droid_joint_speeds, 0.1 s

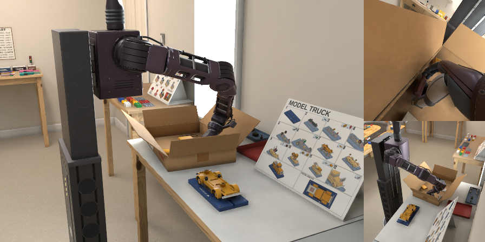R joints 77 5 -131 67 121 -77 -127, 380 -63 20, 2 -21 -98, -100 -6 0, 56, tips 13 5 105, 20 73 105, 5 73 105, -8 34 55, -18 33 50. Torso joints 747. Base. Camera -273 -1261 575, 39 88 -28, 91 -41 -1

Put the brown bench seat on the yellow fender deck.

[0.00, 0.00, 0.00, 0.00, 0.00, 0.00, 0.00, 0.37, -0.001, 0.049, 0.000, 0.000, -0.052, 0.000, 0.000, -0.052, 0.000, 0.000, 0.000, 0.000, 0.000, 0.000, 0.000, 0.000, 0.000, 0.000, 0.00]
